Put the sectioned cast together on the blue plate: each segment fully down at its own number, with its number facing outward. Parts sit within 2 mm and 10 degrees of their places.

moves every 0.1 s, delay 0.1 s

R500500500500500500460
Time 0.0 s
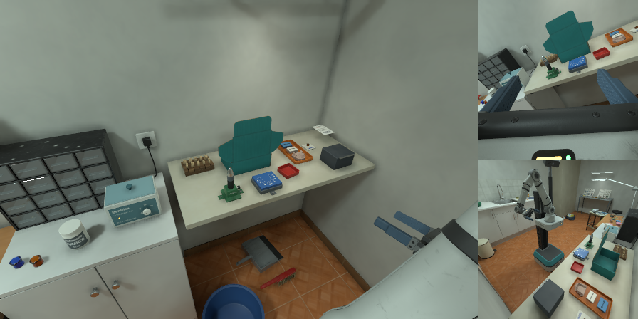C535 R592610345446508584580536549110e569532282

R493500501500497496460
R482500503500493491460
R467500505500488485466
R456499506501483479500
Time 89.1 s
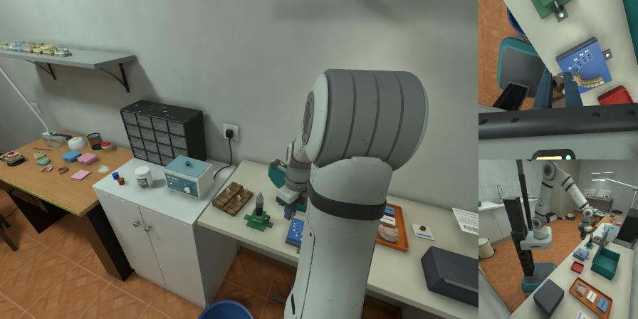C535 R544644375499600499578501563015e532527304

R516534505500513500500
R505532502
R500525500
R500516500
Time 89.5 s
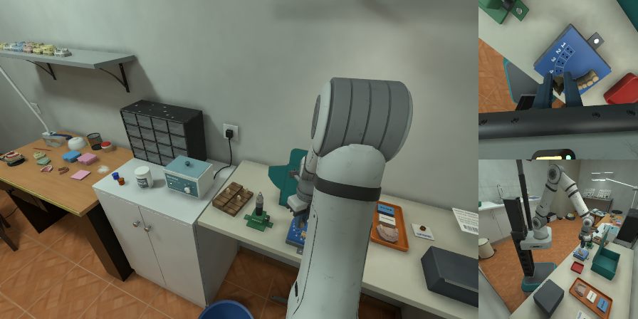C535 R552658377499600499591502542015e538532315

R500508500
R500503500
hold
hold
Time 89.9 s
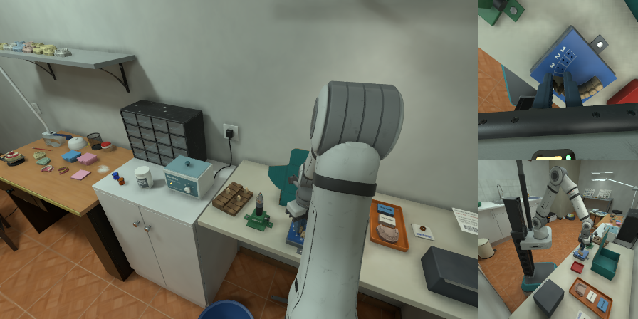C535 R552663377499600500591501542015e538534318

hold
R500501499
R501502499
R501504499
R500505499
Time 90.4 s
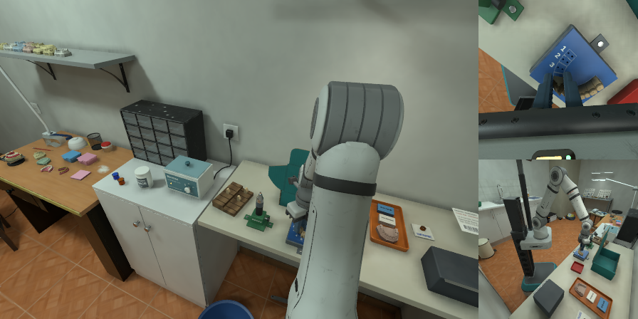C535 R553663377499600500591501542015e538534318

hold
R500501500
hold
hold
R500502500
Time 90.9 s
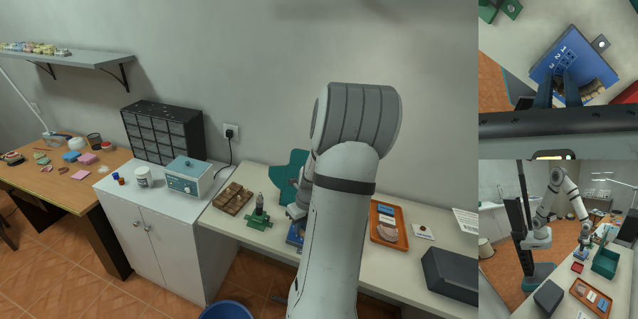C535 R553665376499600500591501542015e539535319

R500505500
R500505500
R500504500
hold
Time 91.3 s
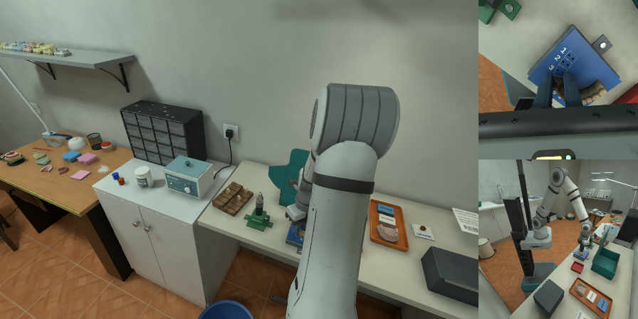C535 R553666376499600500591501542015e539535320

hold
R500502500500500500511
hold
hold
hold
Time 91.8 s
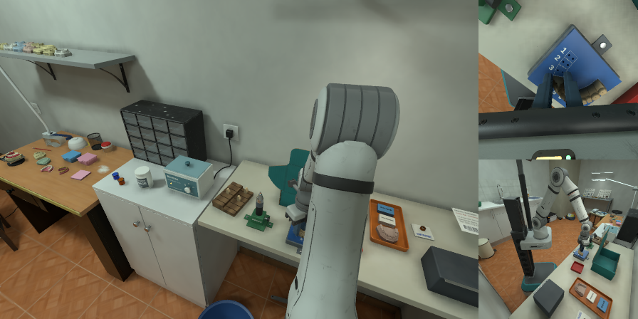C535 R553666377499600500591501542020e539536320

hold
hold
R500494500
R500482500
R499468500500496500500
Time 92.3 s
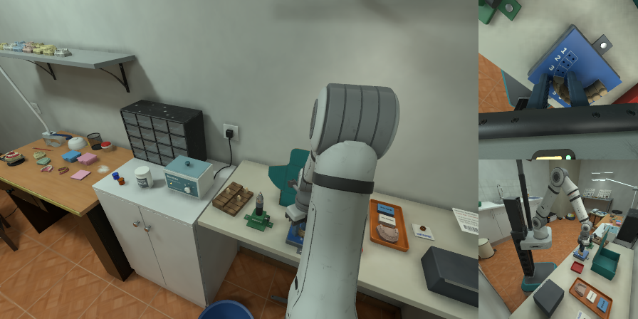C535 R553666376499600500591501542026e539535319

R498458501500489500500
R496459502500479500500
R494467503499470500500
R492475503499465500500
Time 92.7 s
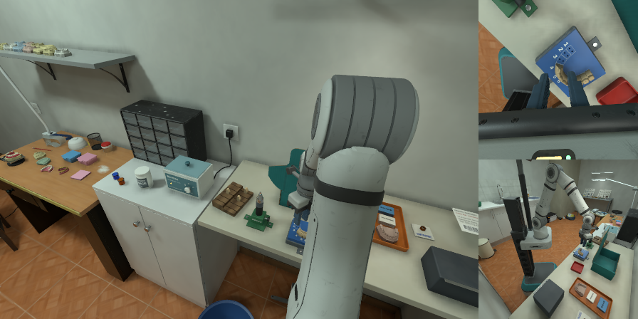C535 R552650377499600500582501557026e536530310

R491478505500463500500
R489480506500463500500
R488481507500463500500
R487483509500463500500
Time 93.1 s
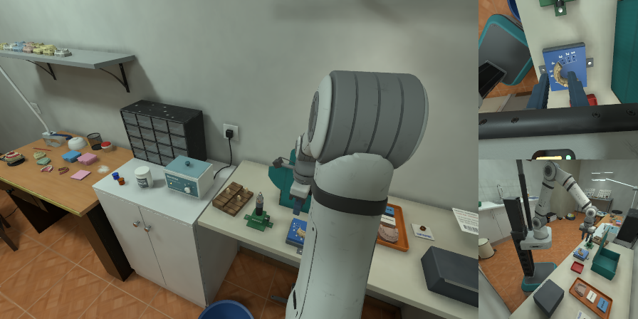C535 R548640379500600499541501591026e533528305

R486484509500463500500
R485485510500463500500
R484487512500463500500
R484488513500463500500
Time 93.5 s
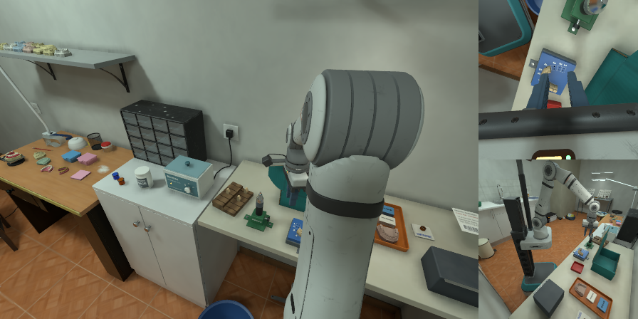C535 R542633383501600500486501599026e531527304

R483489513500463500500
R483491514500464500500
R484493515500464500500
R484494516500463500500
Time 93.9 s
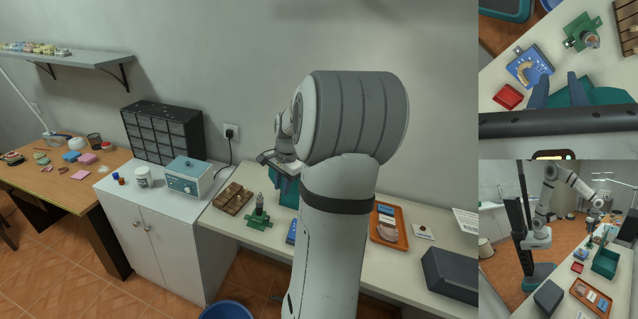C535 R534628389501600500436501577026e529528306

R484495516500463501500
R484496517499463501500
R484498518500463500500
R484500518500463500500
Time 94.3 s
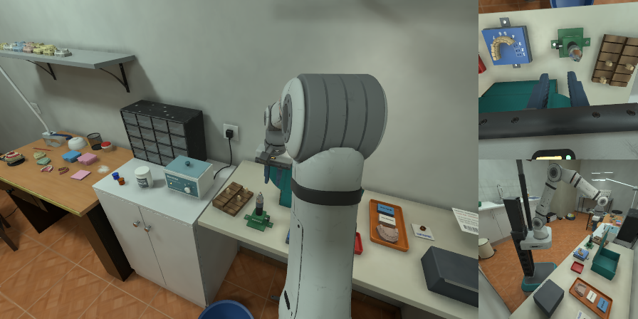C535 R527626396500600500405500531026e527530311

R485501518500463500500
R486502519500463500500
R486503519500463501500
R487504519500463501500
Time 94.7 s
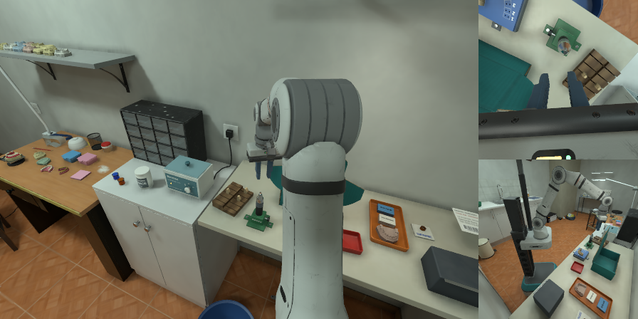C535 R521626404501600500403501476026e524533317

R488506519500463500500
R489508519500463500500
R489509519500463500500
R490510519500464501500
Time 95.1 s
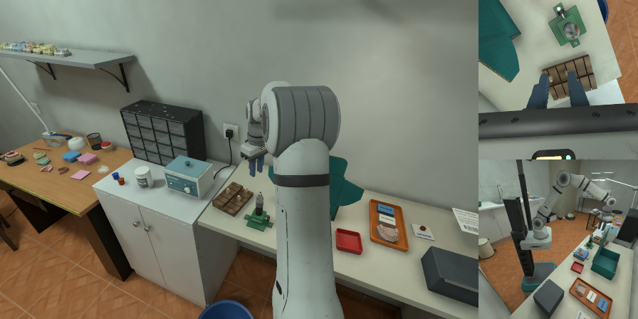C535 R515629412500600500430500428026e522538325

R491511518500464501500
R492513517500463500500
R493514517500463500500
R493516516500463500500
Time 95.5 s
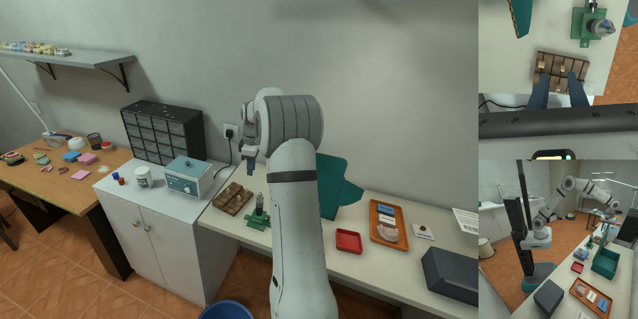C535 R511633420500600499478499402026e520544333

R494517515500463500500
R496518513500463500500
R497520512500463501500
R497521510500464501500
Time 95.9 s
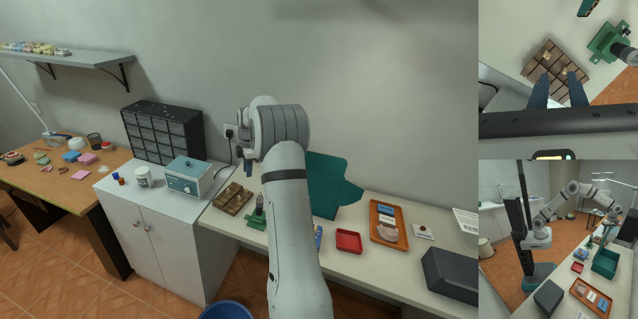C535 R509641427500600499533499406026e519550341

R498522508500466500500
R499524506501470500500
R499528505501477500500
R500526503500485500500
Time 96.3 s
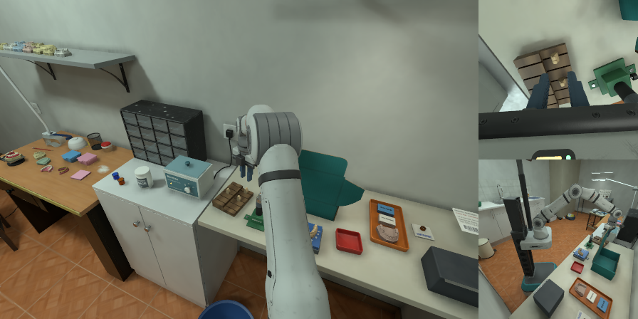C535 R508651431500600499575499433026e518556346

R500522501
R500513500
R500505499
hold
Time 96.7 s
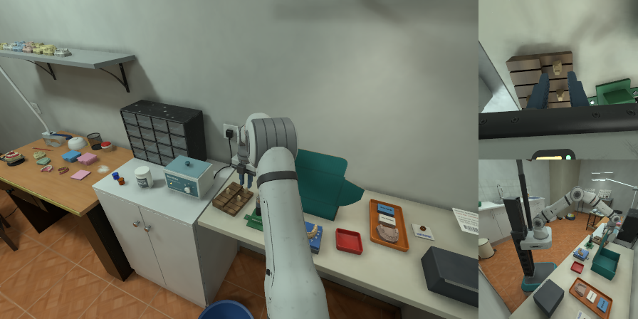C535 R508660431500600499583499444026e517560349

hold
hold
R500510500501500500500
R500520500502500501500
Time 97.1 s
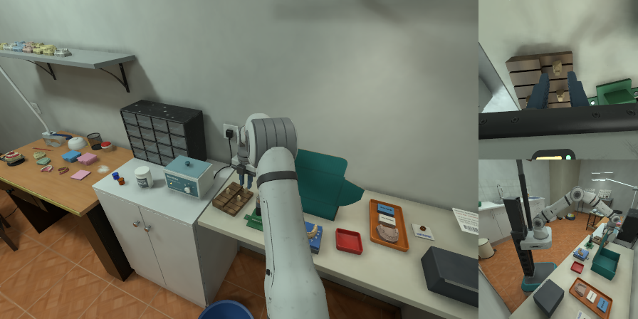C535 R508661431500600499583499444026e517560349

R500523500
R500517500501500501500
R500510499
R500504499
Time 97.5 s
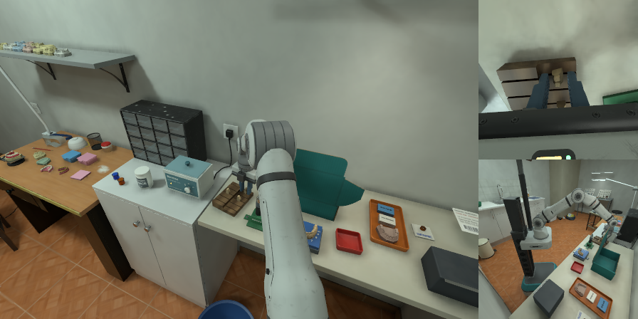C535 R508669431499600501583501444026e517563351

hold
R500500500
hold
hold
R500500500500500500495
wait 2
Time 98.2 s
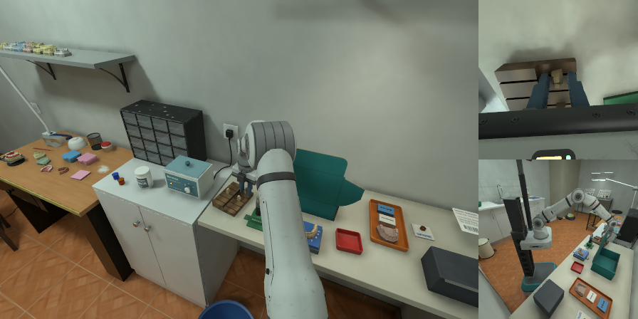C535 R508670431499600501583501444026e517563352

R501499500500500500495
hold
R500500500500500500495
hold
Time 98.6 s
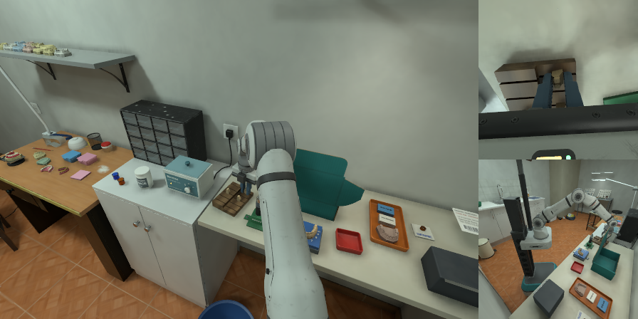C535 R508670431499600501583501444016e518563352

hold
R500496500
R500489500500500500496
R500478500501500500505
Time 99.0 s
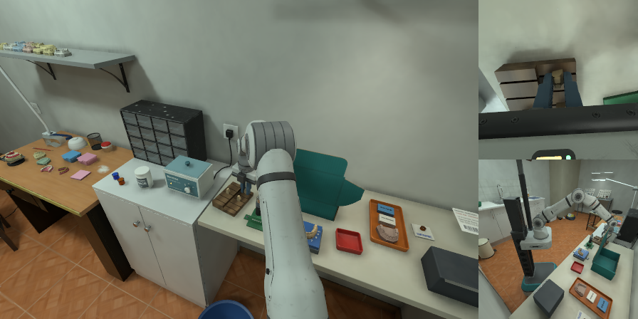C535 R508669431499600501583501444015e517563351

R500466499
R501456497500505500500
R501449495499515500500
R503449490499524500500
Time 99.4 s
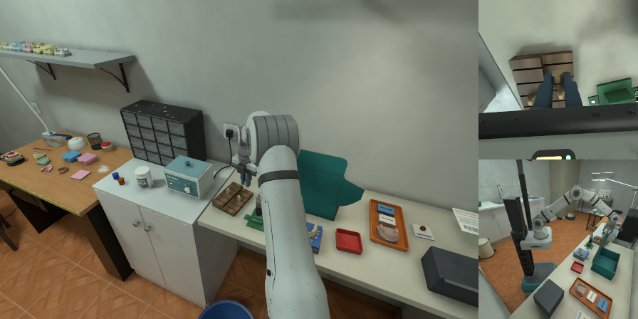C535 R508656431499600502581502442015e518557347

R505455484499531500500
R509462478500535500500
R512468473499537500500
R514472470499537500500
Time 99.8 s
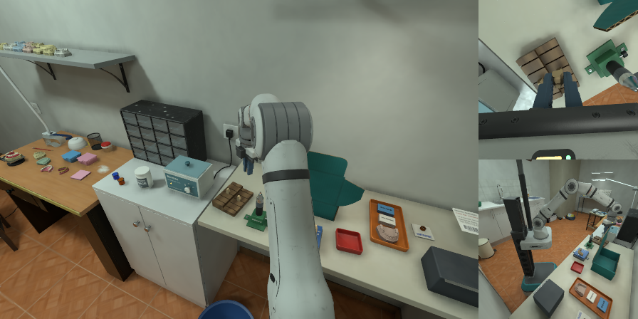C535 R510636424500600502549502413015e520547336

R517477467499536500500
R521482466499536500500
R524487466499537500500
R526491466499537500500
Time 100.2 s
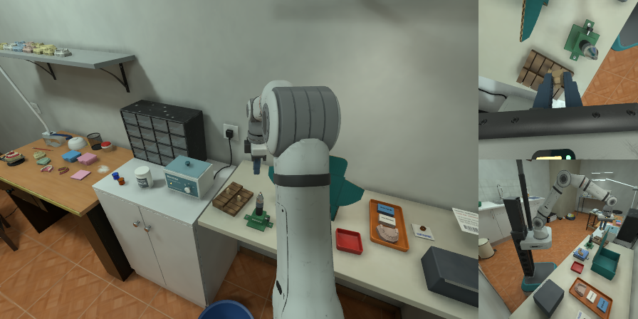C535 R517626411500600501496501400015e523536323

R528495467499537500500
R530500469500536500500
R531505471500536500500
R532510473499537500500
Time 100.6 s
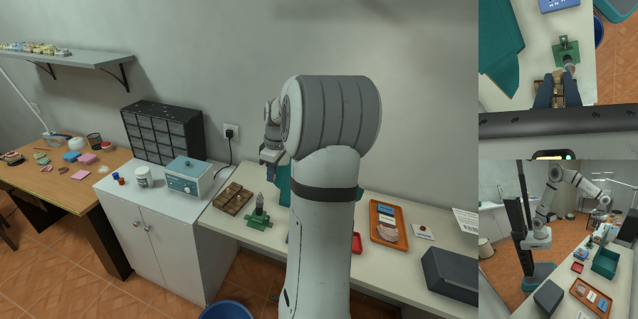C535 R529624396500600501444500417015e527530311

R533515476499537500500
R532521479500536500500
R530526482500536500500
R525531487500535500500
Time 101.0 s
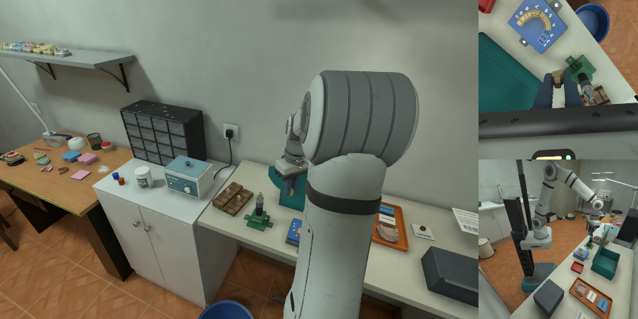C535 R543631386499600500409499459015e532528305

R520538491500533500500
R513541495500524500500
R506539498500512500500
R502533499500504500500
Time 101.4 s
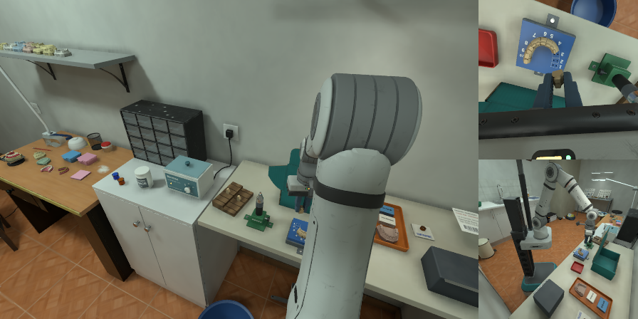C535 R552646381499600501400499505015e536530310

R500525500
R500515500
R500507500
hold
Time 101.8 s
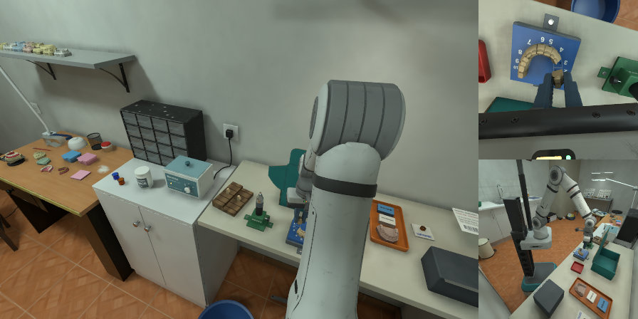C535 R553658381499600501400499508015e538534317

hold
hold
R500500500
R500502499
R499508498
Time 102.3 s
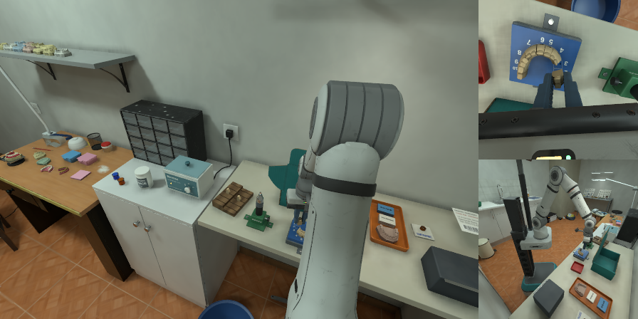C535 R553658381499600501400499508015e538534317

R499514496
R500512497
R500506499
R500504499
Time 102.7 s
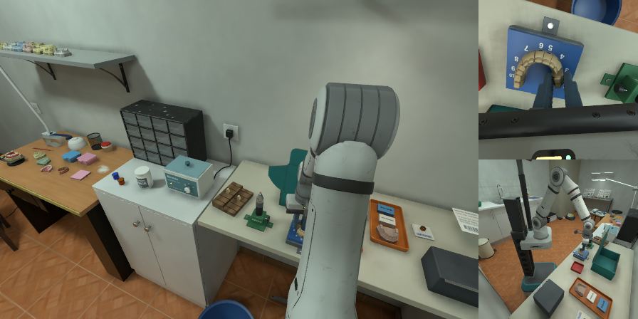C535 R553663380499600501400499508015e538535319

R500505500
hold
hold
hold
